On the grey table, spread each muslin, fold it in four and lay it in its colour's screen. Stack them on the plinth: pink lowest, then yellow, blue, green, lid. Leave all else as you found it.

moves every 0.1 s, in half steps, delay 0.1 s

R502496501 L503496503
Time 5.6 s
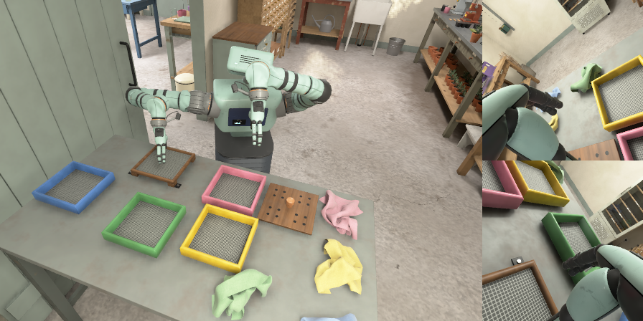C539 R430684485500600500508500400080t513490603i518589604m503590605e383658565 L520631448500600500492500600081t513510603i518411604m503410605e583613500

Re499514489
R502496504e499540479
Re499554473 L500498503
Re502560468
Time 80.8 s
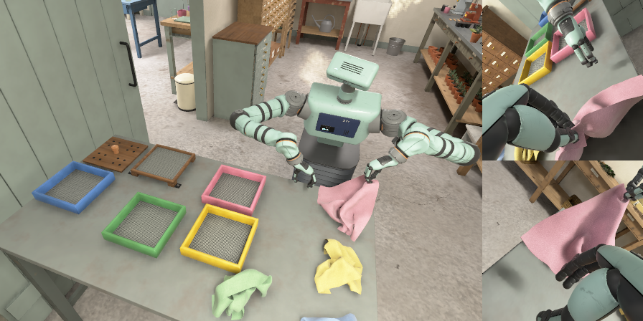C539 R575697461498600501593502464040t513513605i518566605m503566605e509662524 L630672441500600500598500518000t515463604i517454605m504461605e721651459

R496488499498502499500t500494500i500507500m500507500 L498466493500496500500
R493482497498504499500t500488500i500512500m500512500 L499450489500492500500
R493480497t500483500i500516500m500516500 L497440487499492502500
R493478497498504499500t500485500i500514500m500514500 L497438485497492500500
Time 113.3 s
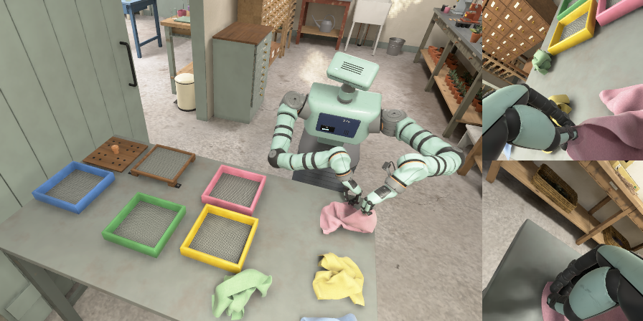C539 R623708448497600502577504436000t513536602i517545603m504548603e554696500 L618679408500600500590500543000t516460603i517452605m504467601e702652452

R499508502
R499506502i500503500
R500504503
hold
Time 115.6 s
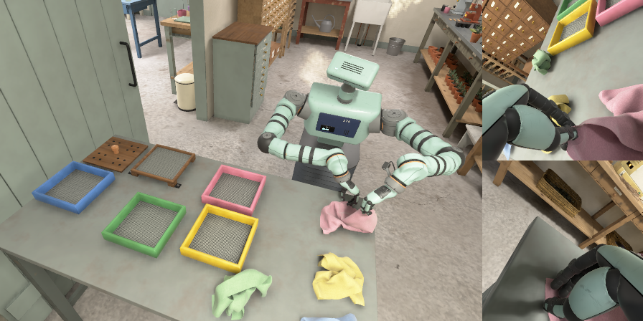C539 R620710451497600501582503443011t513528605i517552606m504551605e538673499 L618680408500600500590500543000t516460603i517452605m504467601e702652452

R481500526502478501500i500499500 L499500507
R480500528502478501500 L499500507500498497500
R479500526500480500500 L501500506
R475500521500480500500i501499500 L502500510500502500500
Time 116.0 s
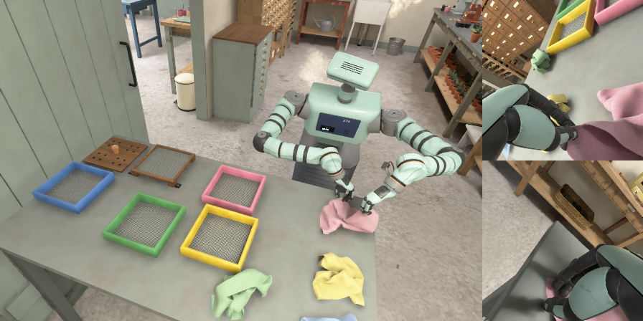C539 R617710455497600501589503455011t513528605i517552605m504551605e534674501 L618680409500600500590500543000t516460603i517452605m504467601e703652452

R472500516502482501500 L506502512500504500500
R471500513502482501500i501499500 L507502513500504500500
R471500513502480501500 L509502515500504500500
R471500513500482500500i500499500 L509500515500506500500
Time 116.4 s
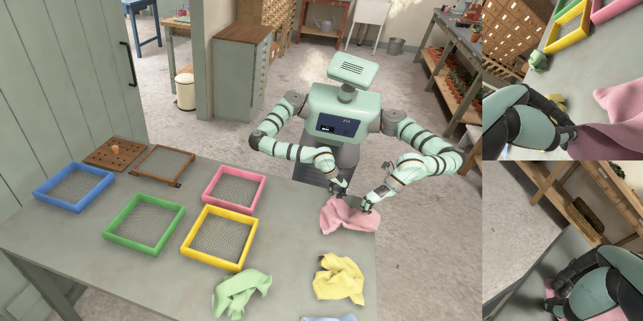C539 R611710459497600501595503469010t513528605i518551605m504551605e529675505 L620681411500600500591500541000t516460603i517452605m504467601e705653453

R469500513500482500500 L507500513500506500500
R469500513499482502500 L506500512500504500500
R471500513499482502500 L507502513501504498500
R470500512502482501500 L507502513501504498500
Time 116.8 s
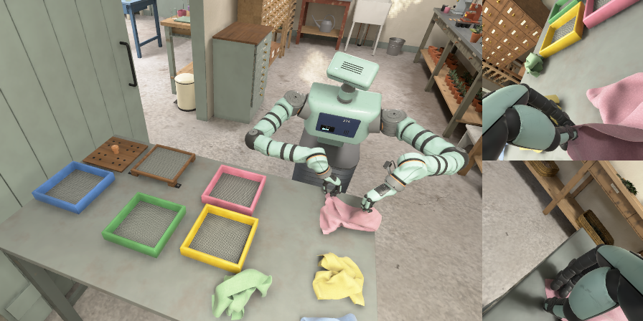C539 R604710461497600500598503482010t513528605i518550605m504551605e525676508 L621682414500600500593500538000t516460603i517452605m504467601e708653454

R470500512502482501500 L507502513500504500500
R470500509500482500500 L509502515500506500500
R468500505500484500500 L509502515
R468500502500486503500i500501500 L507502516500504500500
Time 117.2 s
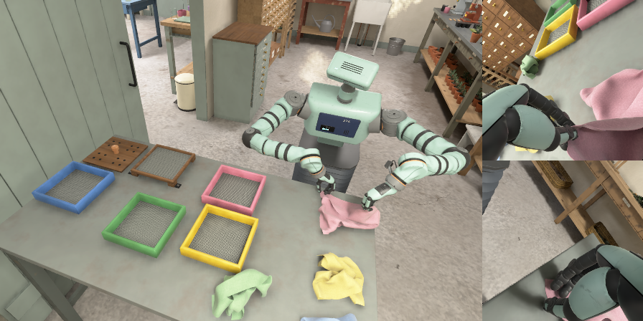C539 R598710463497600500600503495010t513528605i518550605m504551605e523676510 L623683417501600500594499534000t516460603i517452605m504467601e710654454

R468500502500488503500 L509504518502504501500
R468500502500488500500 L509504518502504501500
R469500500500486500500 L510502516500504500500
R469500500499486502500 L507504516501506498500
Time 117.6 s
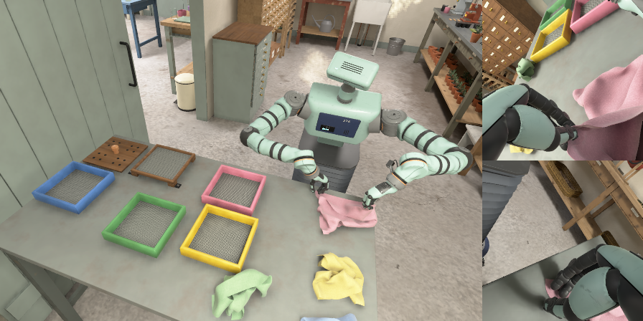C539 R591710463497600500600503505010t513528605i518551605m504551605e521676512 L625685420500600500595500532000t516460604i517452605m504467601e714655456

R468500502499488502500 L507504516501506498500
R468500502500488500500 L509502518500504500500
R469500503500486500500 L510502516500504500500
R476500504500490503500i499500501 L507502513
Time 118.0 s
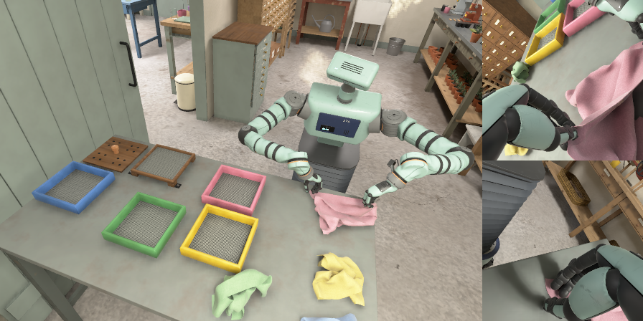C539 R585710463497600499599503514010t513528605i518551605m504551605e519675514 L628686423500600500596500528000t516460604i517452605m504467601e716655457

R483500502500494503500 L504502508500502500500
R490500500500496500500 L502500504
R494502501i500499500
L500496503
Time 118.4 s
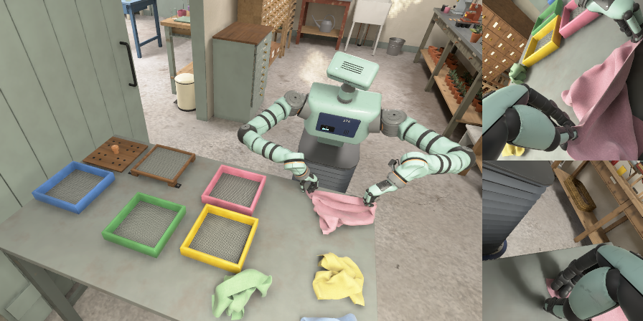C539 R582710463497600500598503519010t513528605i517551606m504551605e518675514 L628687424500600500596500527000t516460604i517452605m504467601e717655457

Ri501499499
hold
hold
hold
R500496503t500497500i500503500m500503500 L497502503
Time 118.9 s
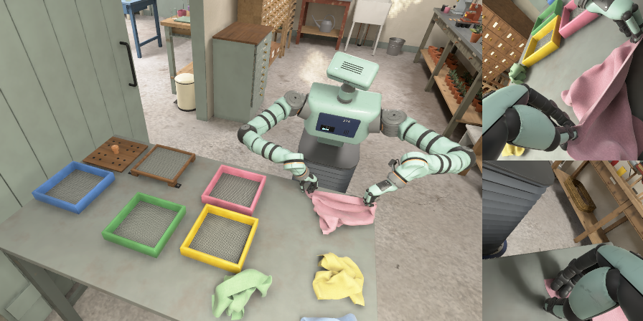C539 R582710463497600500598503519010t513528605i518550605m504551605e518675514 L628687424500600500596500527000t516460604i517452605m504467601e717655457

R500494503t500492500i500509500m499510500 L498510506
R499488502t500486500i500516500m500514500 L498516506
R499484502t500485500i500515500m500514500 L498518509
R500484503499504502500 L498520509
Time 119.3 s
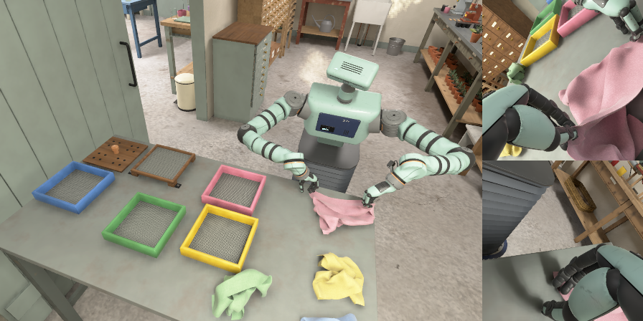C539 R582710463497600500598503519024t513522605i518558605m503559605e518674514 L628689425500600500596500527000t516460604i517452605m504467601e718656457

R503484503499510502500i500504500 L499518507
R504486501500518500500t500498500 L498512506
R504488498500528497500 L499508504
R503490500498532499500 L500506503
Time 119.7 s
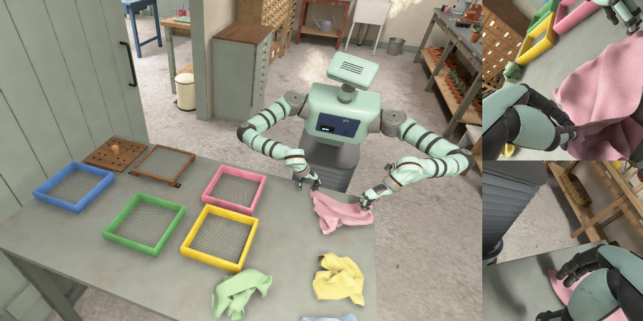C539 R582707463496600500600504508044t513511605i518568605m504568605e517672516 L628694426500600500596500527000t516460604i517452605m504467601e718659458

R503492500498532499500 L500504503
R504492498498532499500 L500504503
R506490499500532500500 L500506503
R506490499500532500500 L502506504
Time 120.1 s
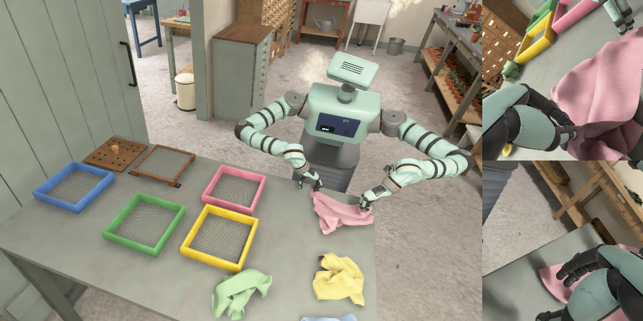C539 R583705462497600500599503483044t513511605i518568605m504568605e514671518 L628696426500600500596500527000t516460604i517452605m504467601e718660458

R504490498498534499500 L502504504
R506490499498534499500 L500504503
R504490501498532499500 L500506503
R503490500498530499500 L500506503
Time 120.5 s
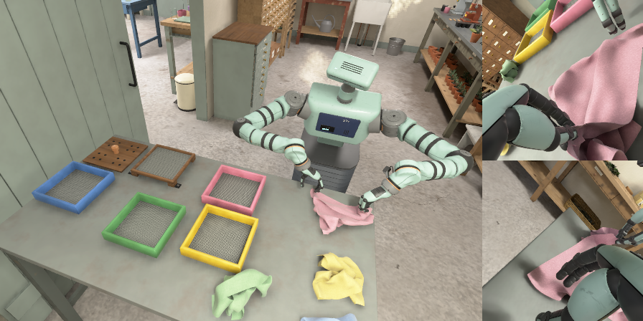C539 R584704461497600500591503459044t513511605i518568605m504568605e512669521 L628697426500600500596500527000t516460604i517452605m504467601e719660458

R504490498500532497500 L500504503
R504490498500532500500 L500504503
R506490499500532500500 L501506506
R506490499498532499500 L501506506
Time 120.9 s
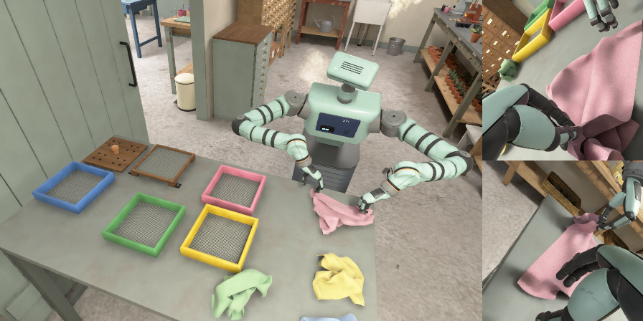C539 R585702461498600501578502438044t513511605i518568605m504568605e512666521 L628699427500600500596500527000t516460604i517452605m504467601e719661458

R504490501498532499500 L500504503
R504490501498532499500 L500504503
R506492499500532500500 L500504503
R504492498500526500500 L500504503
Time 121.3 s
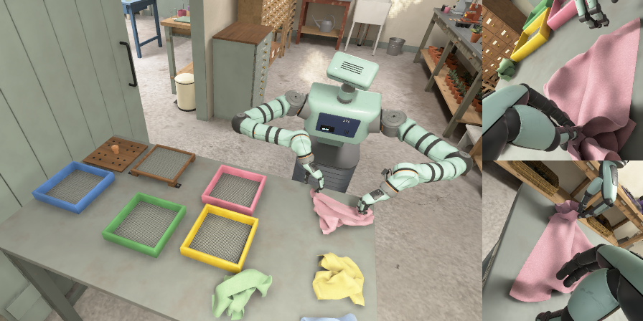C539 R586701460499600500561501420044t513511605i518568605m504568605e512663520 L628701427500600500596500527000t516460604i517452605m504467601e719662458

R503492500500516500500
R502496501500508500500 L500498503
R500498503
hold
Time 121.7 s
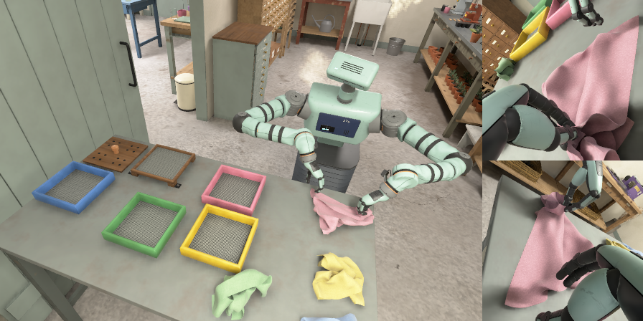C539 R586700460499600501551501414044t513511605i518568605m504568605e512662519 L628702427500600500596500527000t516460604i517452605m504467601e719662458

hold
R505502504500504500500t500503500i500497500m500497500
R510508503498510499500t500505500m500499500
R514516501498516499500t501515498i500491499m500496499
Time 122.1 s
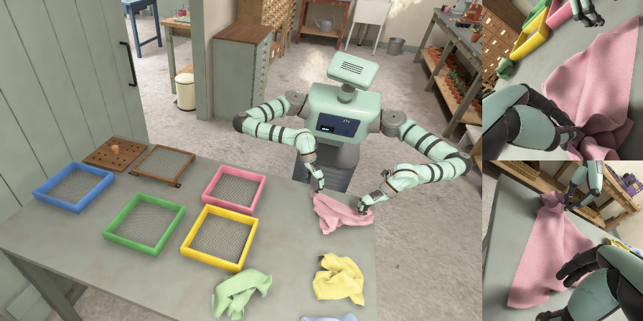C539 R587701460499600501549501413042t513512605i518567605m504567605e513662519 L628702427500600500596500527000t516460604i517452605m504467601e719662458

R516520503500520500500t500503500i500498500m500499500
R519522505500522500500t500498500
R517520504498520499500i500503501
R513516503498514499500i500502500
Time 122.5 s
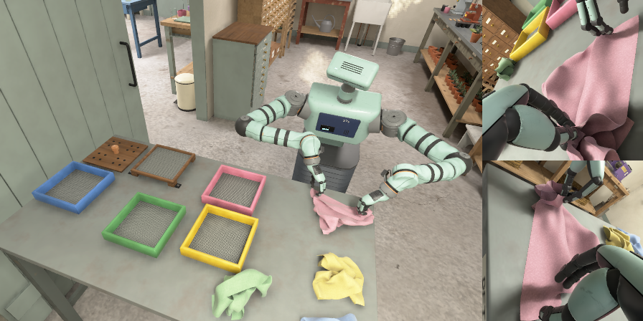C539 R591706460500600500534500406036t513516605i518564605m504565605e516665515 L628702427500600500596500527000t516460604i517452605m504467601e719662458

R507512503500508500500
R503510503
R500508503
R500506503
